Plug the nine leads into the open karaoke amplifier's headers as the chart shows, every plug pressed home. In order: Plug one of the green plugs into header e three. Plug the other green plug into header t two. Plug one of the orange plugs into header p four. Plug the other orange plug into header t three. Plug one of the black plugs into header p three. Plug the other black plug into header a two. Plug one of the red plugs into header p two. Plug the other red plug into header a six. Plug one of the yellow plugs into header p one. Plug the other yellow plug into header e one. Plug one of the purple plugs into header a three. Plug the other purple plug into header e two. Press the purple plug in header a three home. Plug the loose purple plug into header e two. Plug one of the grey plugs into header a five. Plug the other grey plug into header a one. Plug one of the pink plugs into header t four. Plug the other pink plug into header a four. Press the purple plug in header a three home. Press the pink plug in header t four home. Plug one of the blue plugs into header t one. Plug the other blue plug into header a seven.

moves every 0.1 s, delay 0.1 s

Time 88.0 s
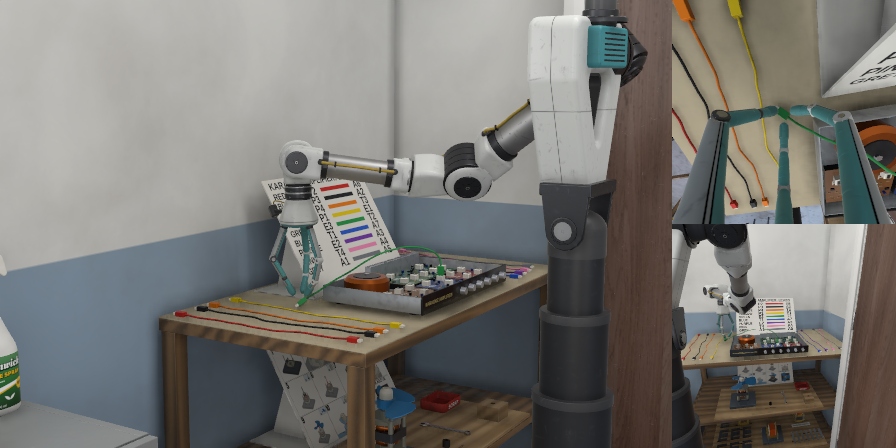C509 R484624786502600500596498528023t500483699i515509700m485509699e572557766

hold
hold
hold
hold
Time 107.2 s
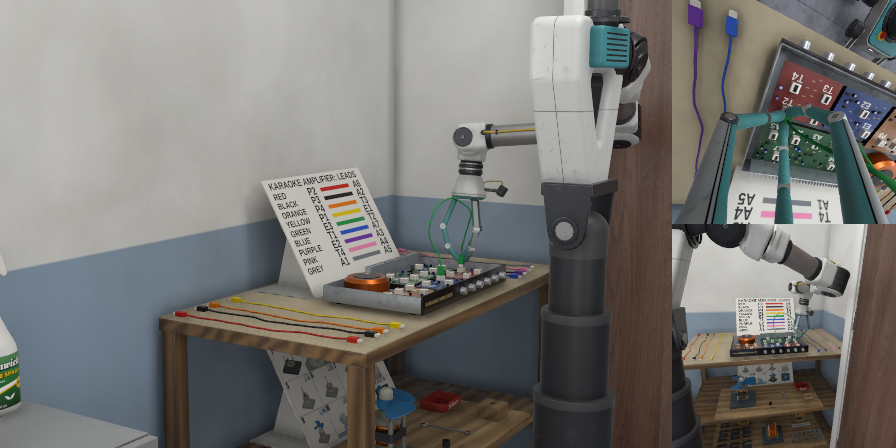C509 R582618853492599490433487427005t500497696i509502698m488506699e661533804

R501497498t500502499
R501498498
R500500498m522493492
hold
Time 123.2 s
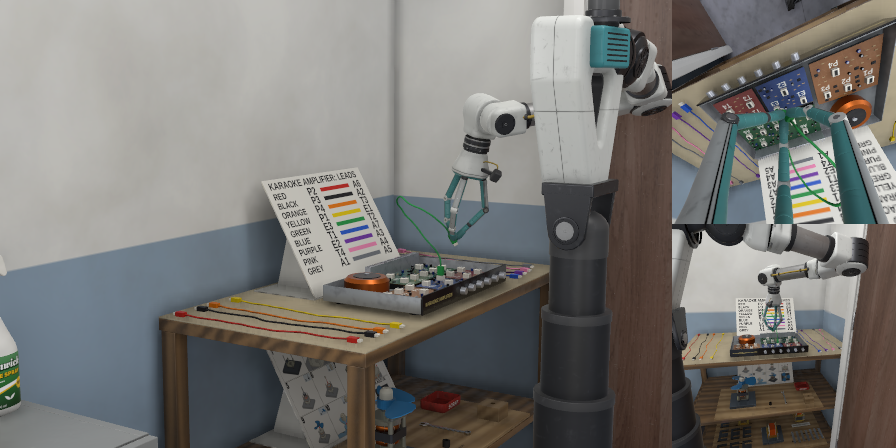C509 R571598812481597515402481497004t500495698i509505699m492504699e676515804

R475497472484544506500t500503500i478494491m522495491
R473499472484545505500t500502500m521495492
R470499472485545504500t500503499m523495491
R468500472485545503500t500501499i480495492m520496492
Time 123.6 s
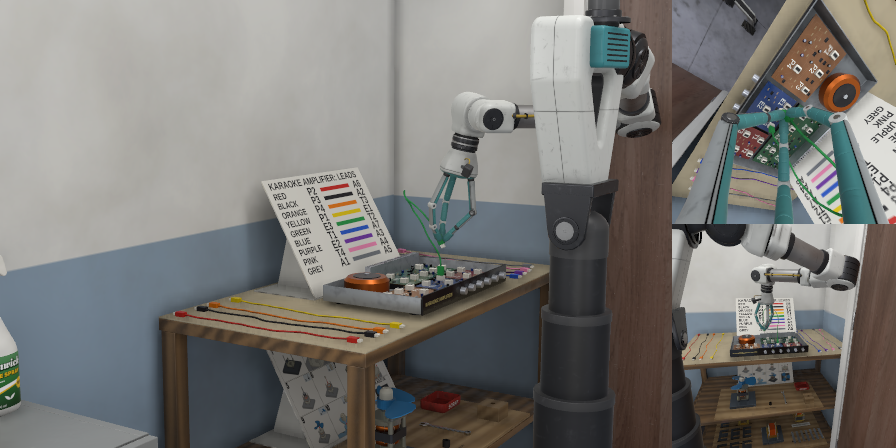C509 R563598803480598507415479548004t500495698i509505699m492504699e670527803

R466500472485545502500t500502499i478494491m522495491
R464501474485545502500t500504499i476493490m524494490
R462502475485545501500
R460503476486545500500i477494490m523495490
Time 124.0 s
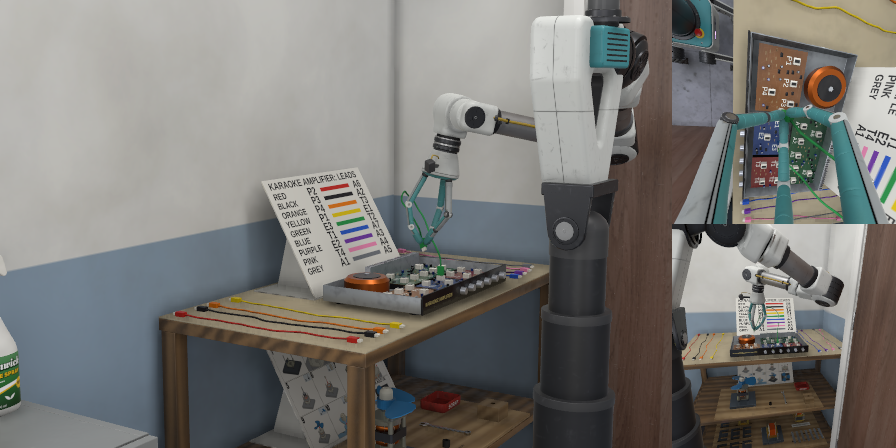C509 R551598795479598501450489586004t500496698i509505699m492504699e658542801

R457504478486545500500t500503499e454535486
R454505480486544499500m523496490
R451506482486544499500
R449507485486544498500t500502499
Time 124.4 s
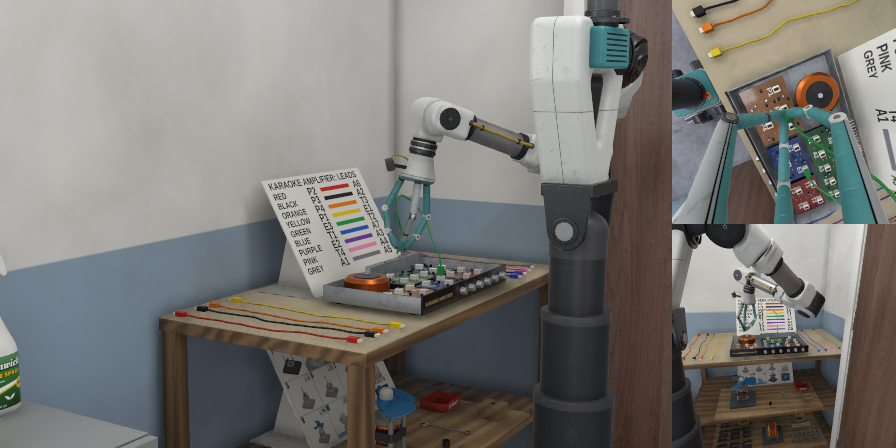C509 R537600788479598495498504600003t500496698i509505699m492505699e642555797

R446509486486544497500i476494490
R444510489487544497500
R441513491487543497500
R440515493488543496500
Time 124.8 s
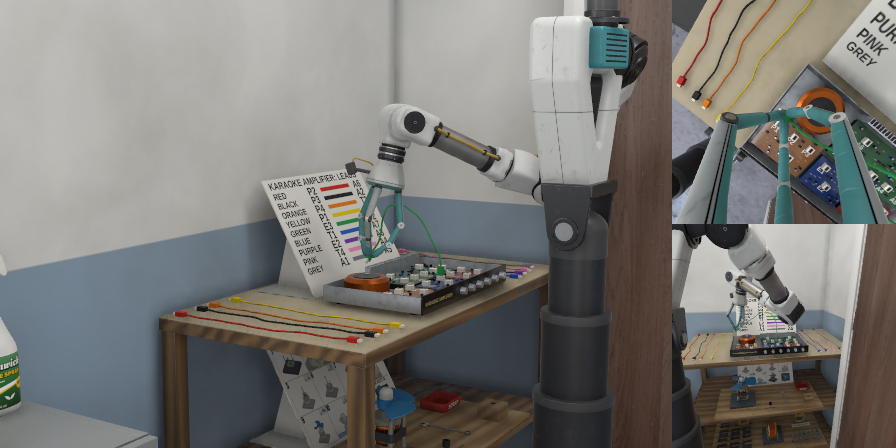C509 R519603784478597490546519587004t500496697i509505699m492505699e623564789

R438518495489541496500
R438522497490539496500
R439528502492534497500e447497474
R443533505493529497500e451493477
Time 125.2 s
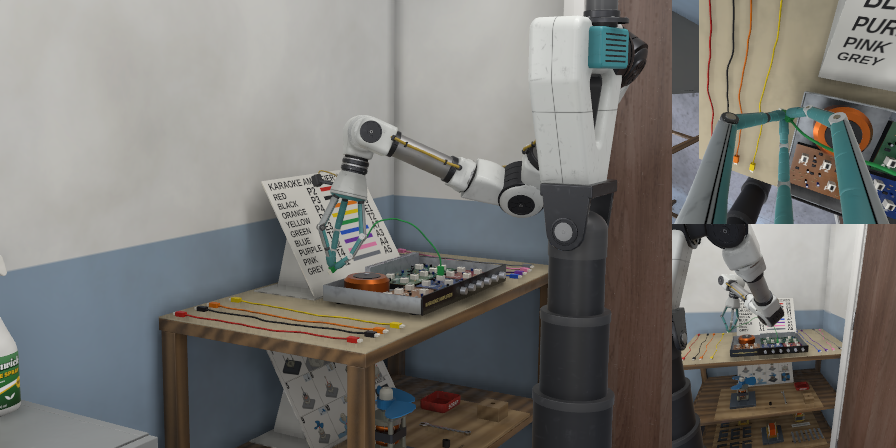C509 R499610783478597487580526554004t500496697i509505699m492505699e604568779

R455537507496521498500e462492481
R468538506498515499500e473496484
R483534503e487500489
R493527501
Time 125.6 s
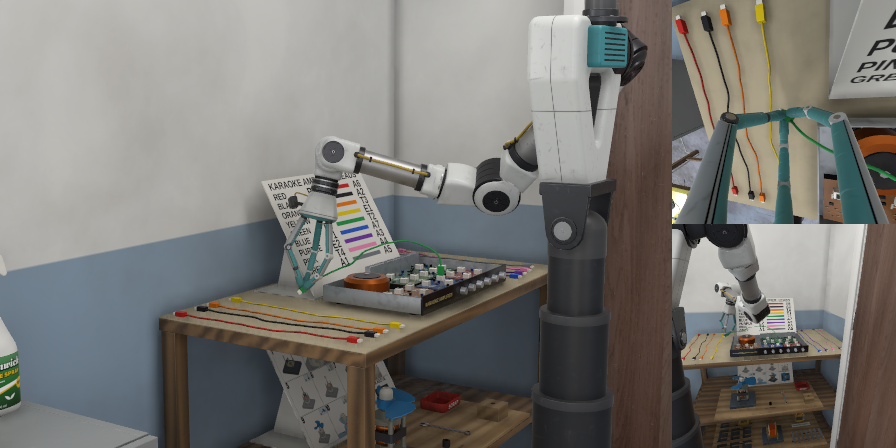C509 R484622785478597486591525532004t500496697i509505699m492505699e589565772

R498516500
Rt500500501i483496494m516497494
hold
Ri482496493m518496493
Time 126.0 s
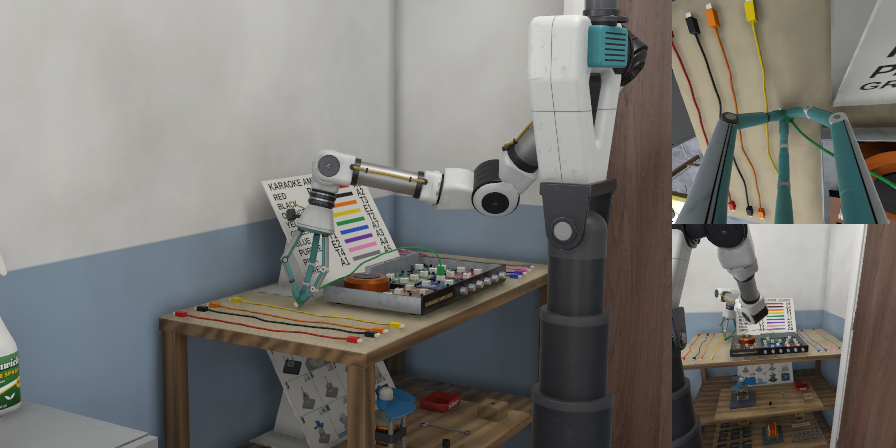C509 R483628786477597487592526531004t500495698i509505699m492505699e588566771

Ri480495492m519496493
hold
hold
Ri490497497m510498497
Ri500500501m501500500
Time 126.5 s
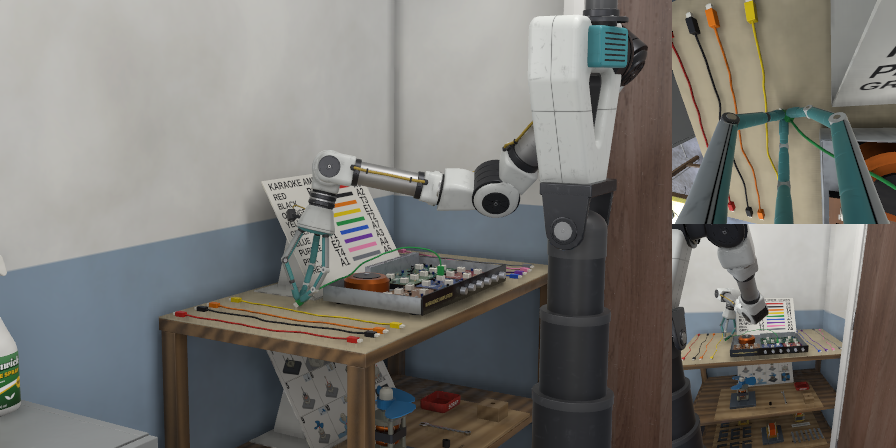C509 R483628786477597487592526531004t500495698i509505699m492505699e588566771

Rt500499500i501501500m499500500
Rt500498500i501501499m499501499
Rt500497500i501501499m499501499
Rt500496500i502501500m498501500
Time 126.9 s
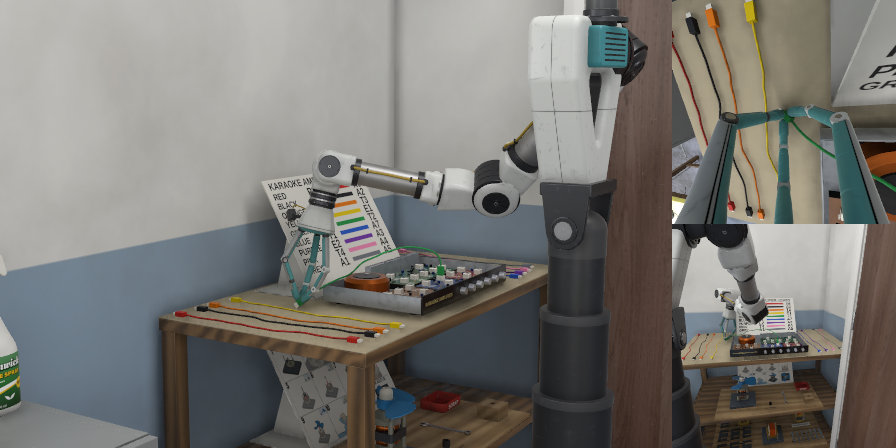C509 R483628786477597487592526531008t500494698i512506699m490505699e588566771

Rt500491500i505503500m494503500
Rt500491501m495503500
Ri502501500m497502500
hold
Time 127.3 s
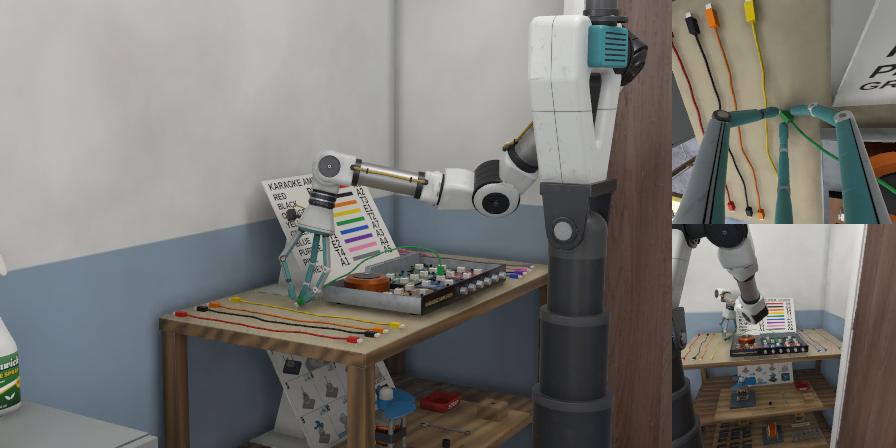C509 R483628786477597487592526531022t500484699i516509699m485508699e588566771

Rt500499500
R500497498
R500495499498503497500
R500492501496507492500
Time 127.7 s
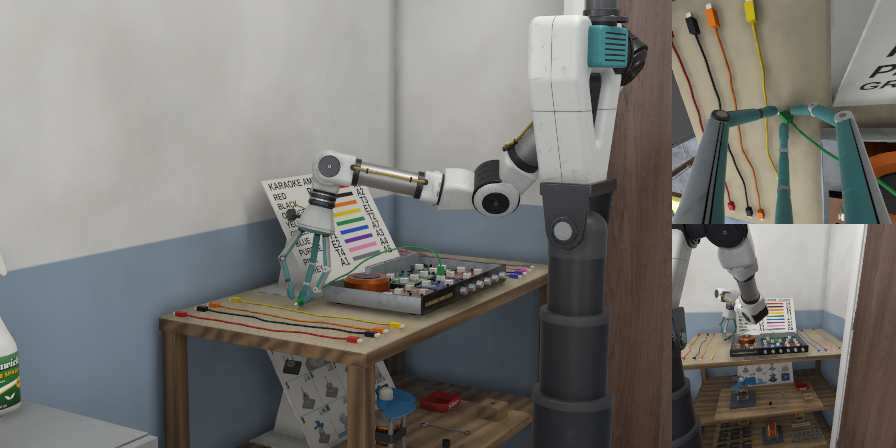C509 R483628786477597487592526531023t500482699i516509699m484509699e588566771

R500490502493510488500
R500489502492512485500
R500490501493511487500
R501493500496507491500
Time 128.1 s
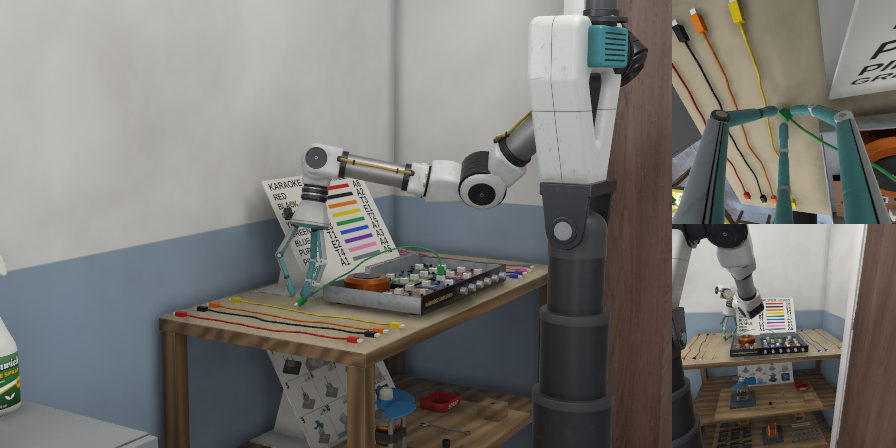C509 R484625787488598482597516519023t500482699i516509699m484509699e581562770

R501496499
hold
hold
hold
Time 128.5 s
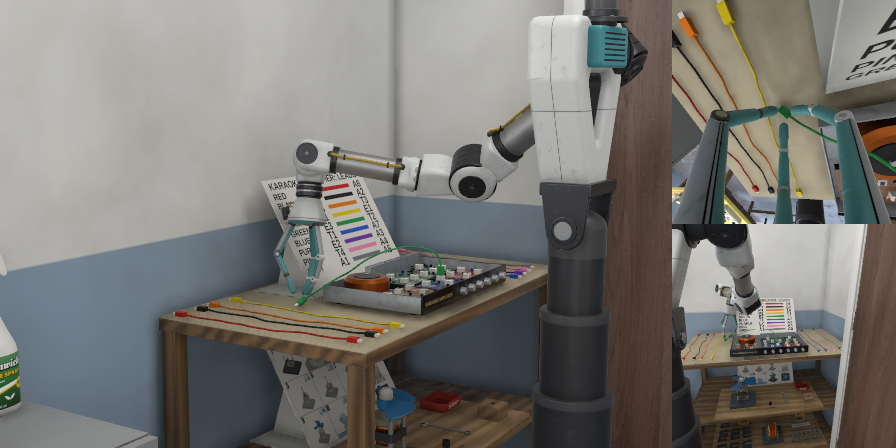C509 R484624787492598480598511514023t500482699i516509699m484509699e576558770

hold
hold
hold
hold
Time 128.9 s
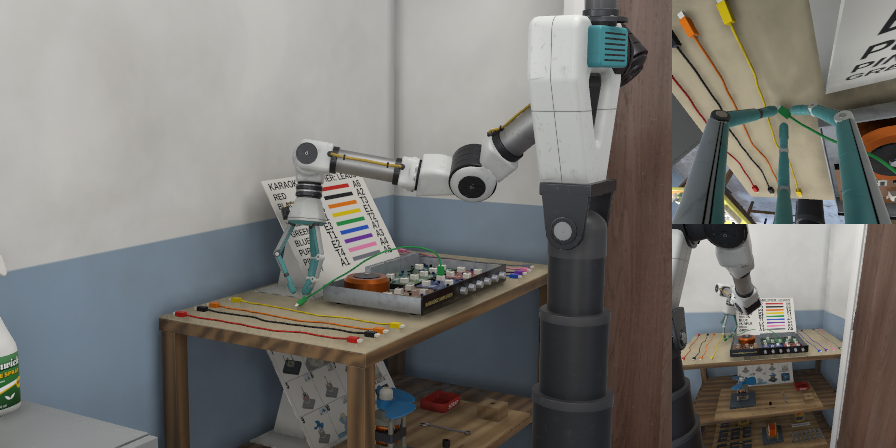C509 R484624787492598480598511514023t500482699i516509699m484509699e576558770

hold
hold
hold
hold
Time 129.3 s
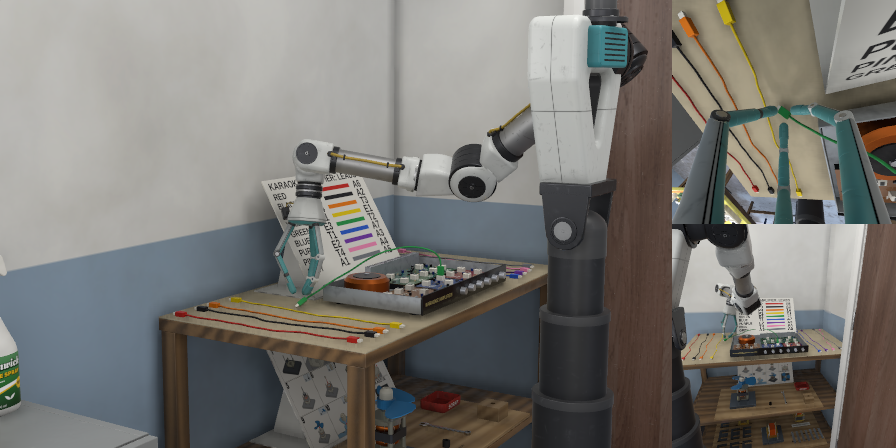C509 R484624787492598480598511514023t500482699i516509699m484509699e576558770

hold
hold
hold
hold
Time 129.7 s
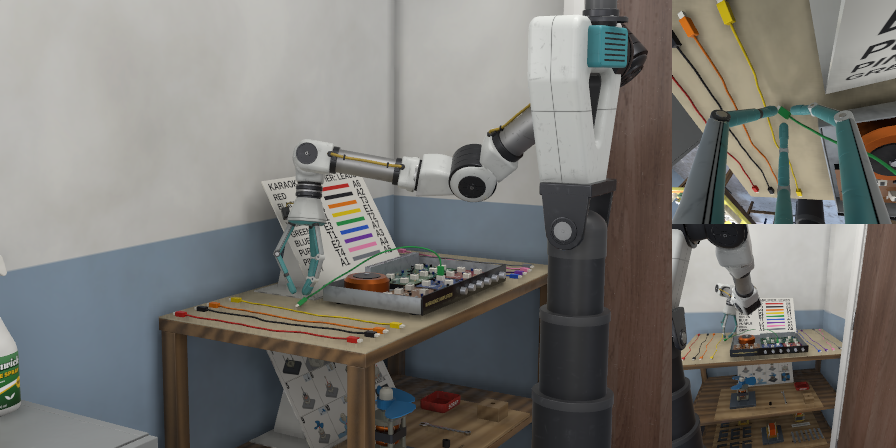C509 R484624787492598480598511514023t500482699i516509699m484509699e576558770

hold
hold
hold
hold
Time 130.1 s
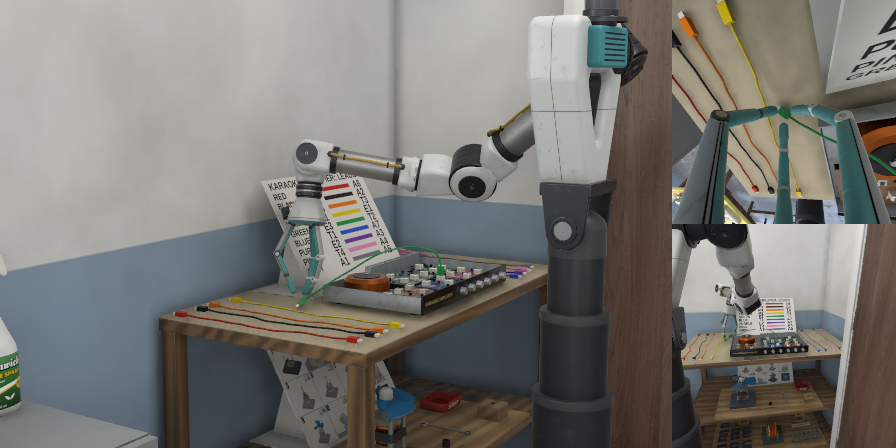C509 R484624787492598480598511514023t500482699i516509699m484509699e576558770

hold
hold
R501499498500499500500
R502502496502493501500
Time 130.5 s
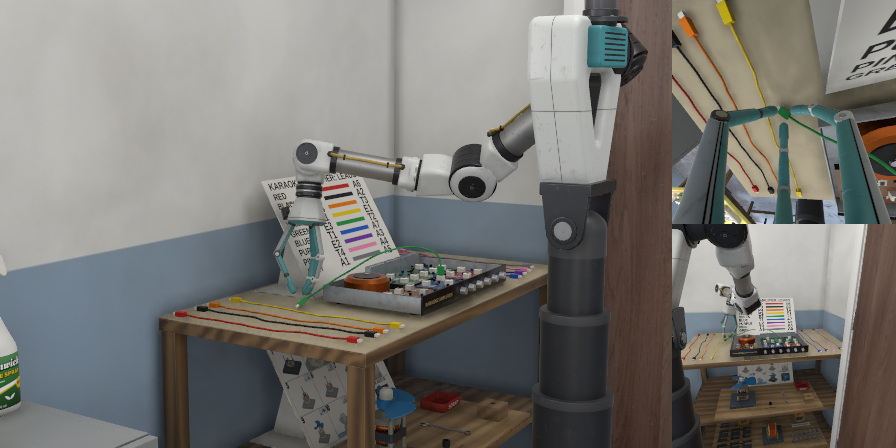C509 R484624787492598480598511514023t500482699i516509699m484509699e576558770

R504506494503487502500
R503509494503488502500
R502510495
R501508497501497501500
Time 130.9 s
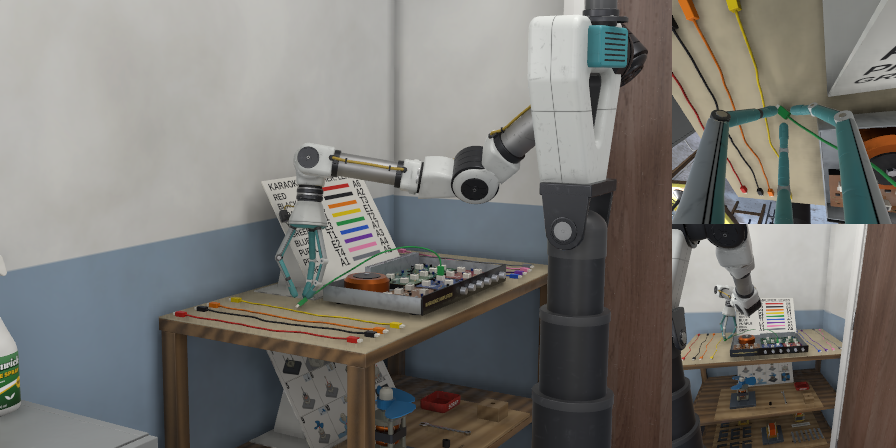C509 R485626786493598481596512526023t500482699i516509699m484509699e577559770

R500507498
hold
hold
hold
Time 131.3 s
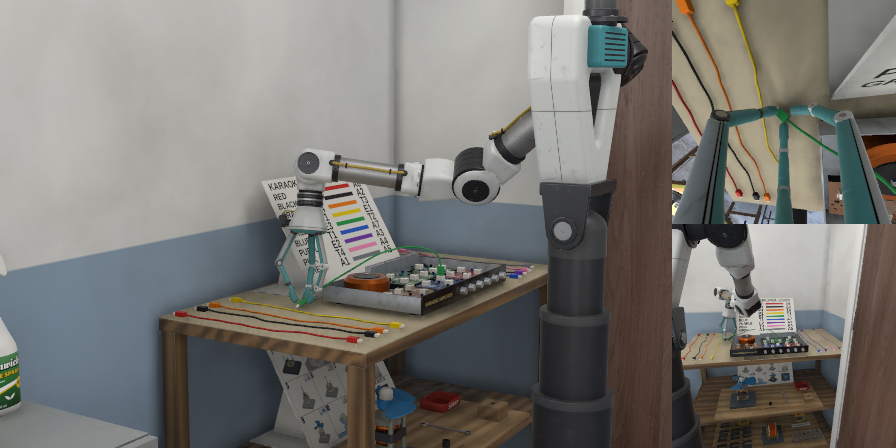C509 R485629785493598482595512527023t500482699i516509699m484509699e578560769

Rt500502500i498499500m502499500
Rt500504500i496498500m504498500
Rt500504500
Rt500504500i496498500m504498500
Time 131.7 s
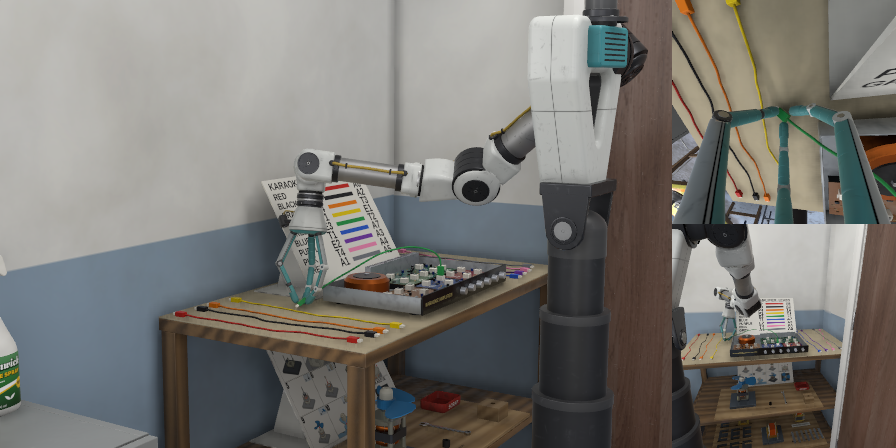C509 R485629785493598482595512527017t500485699i513507699m487507699e578560769

Rt500505500i496498500m500501500
Rt500502499i497498499m503498499
Rt500506497i490494495m511494495
Rt500510496i484491493m519490493
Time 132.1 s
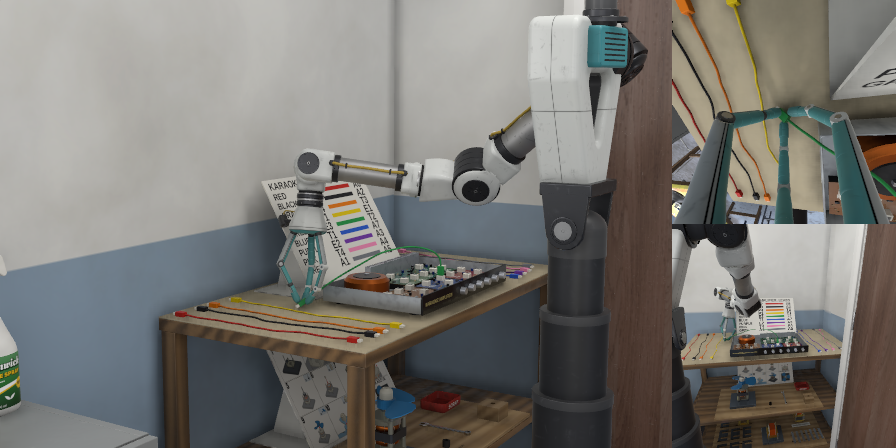C509 R485629785493598482595512527014t500488699i511506699m487507699e578560769

hold
Ri484495494
R501499498t500508497i483495494m517492493
R501497498i482495493
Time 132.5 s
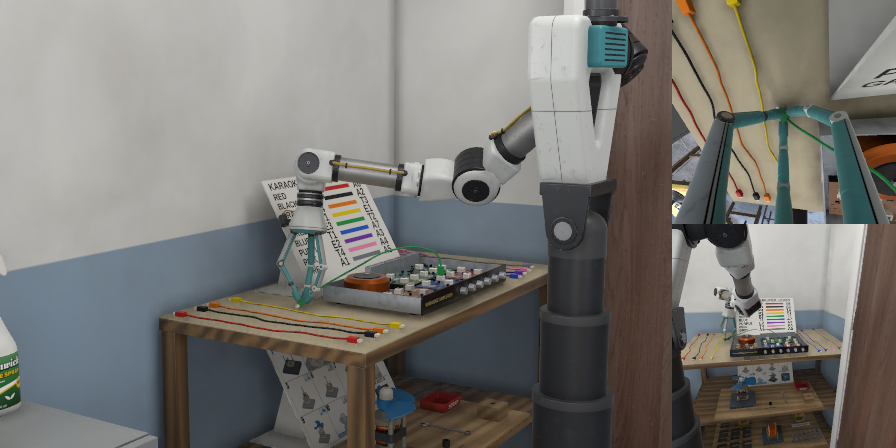C509 R485629785493598482595512527009t500491698i511504698m489505699e578560769

R501495498t500508497m518492492
R501492499i481495493m519492492
R500489499m520492492
R500486499i480494492
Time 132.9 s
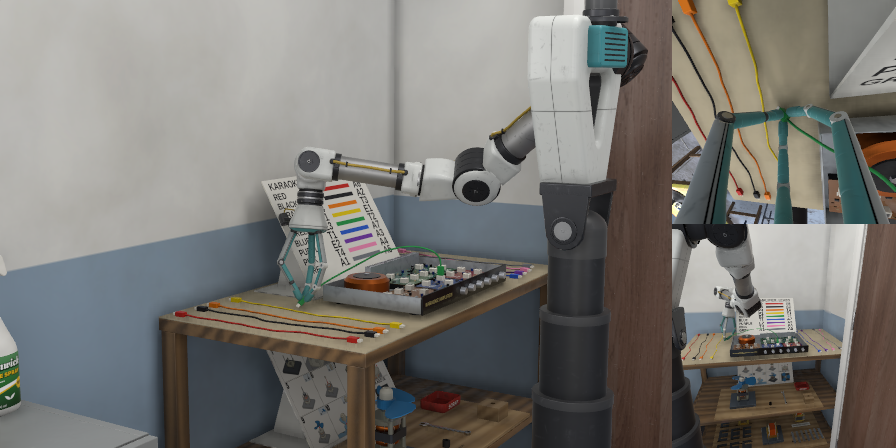C509 R485628785493598482595512527008t500493697i510505698m489505699e578560769

R500485498m521493491
R500487498i479495492
R501490499
Rm521493492
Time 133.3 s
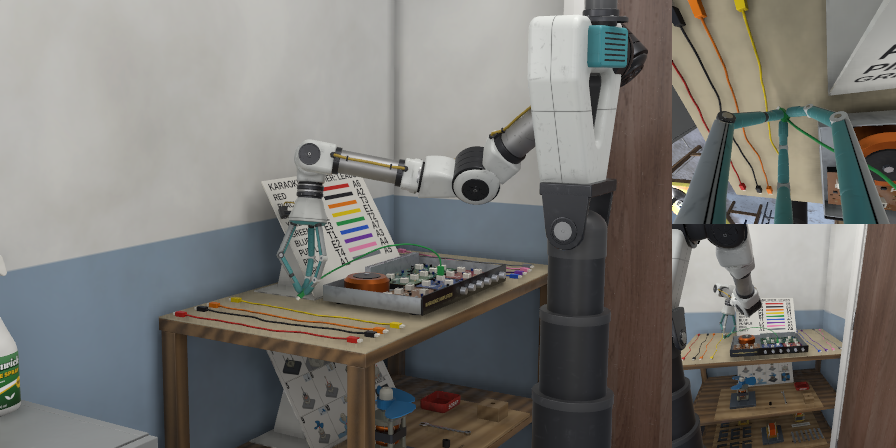C509 R485624785493598482595512527008t500493697i510505698m489505699e578559770

Rt500505499i479495492m521494492
hold
Ri479496492
hold
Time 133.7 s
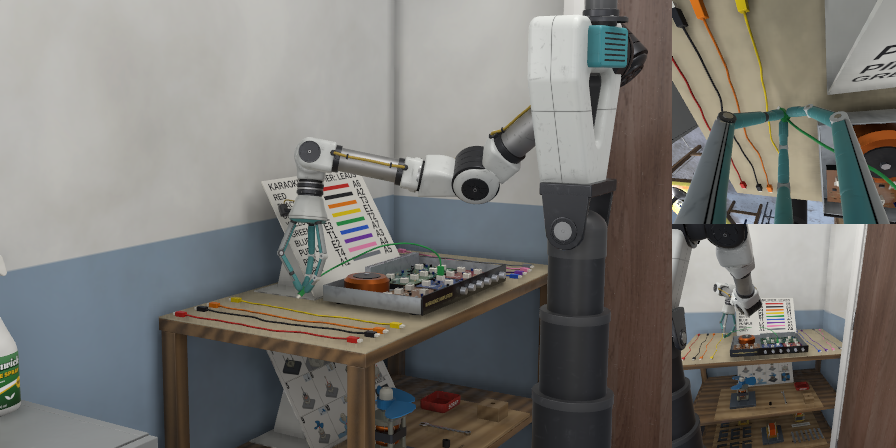C509 R485623785493598482595512527008t500493697i510505698m489505699e578559770

hold
R501487498t500504499i480497493m520495492e500496506
R504476497500499500500t500503499
R515464494500494502500
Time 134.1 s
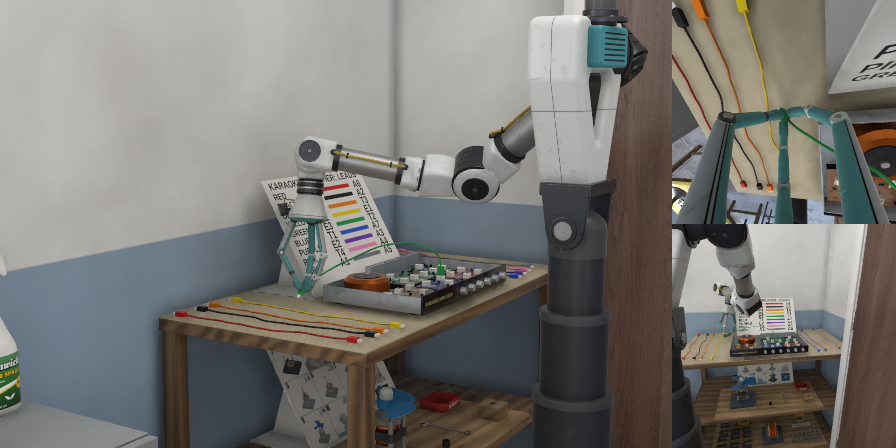C509 R485621785493598482595512527008t500493697i510506699m489506699e578559770

R529461491499488504500t500502499i480497493
R545464490499480506500m520495492
R556468492500474508500t500502500e553516524
R564475496500469509500e564509533
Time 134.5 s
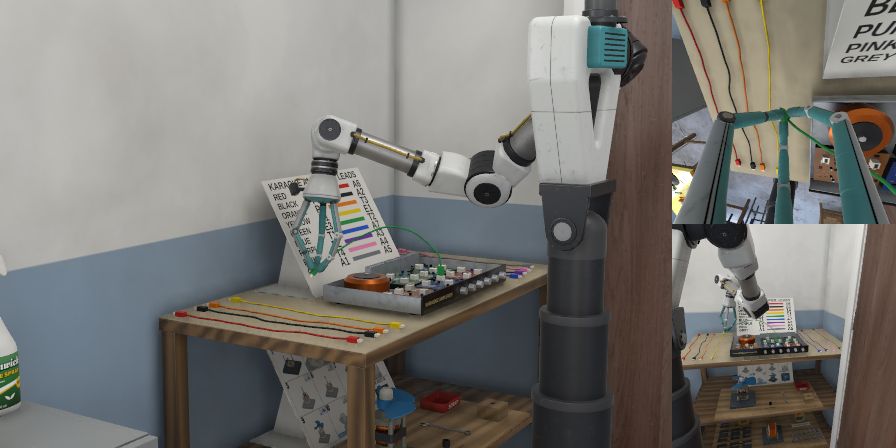C509 R494610783490598481590517540008t500493697i510506699m489506699e585562774

R567480499501466510500t500501500i480498493e574495546
R569485503501464510500m520496492e579482551
R569488505501463510500m521496492e582471552
R569490507501462510500i480497493e580469543
